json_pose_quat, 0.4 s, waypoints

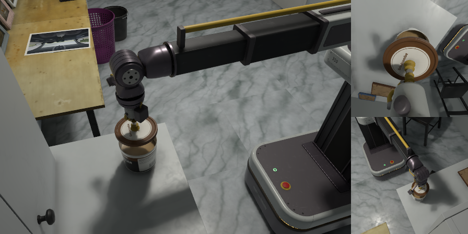R 888 82 150, 0 0 -100, -80 -60 0, 0. Camera 935 620 709, -20 -69 -70, -96 29 0
{"arm": {"position": [0.888, 0.082, 0.150], "rotation": [0.002, -0.894, 0.448, -0.001], "gripper": 0.000}}

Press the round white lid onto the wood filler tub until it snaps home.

{"arm": {"position": [0.888, 0.074, 0.141], "rotation": [0.001, -0.894, 0.448, -0.002]}}
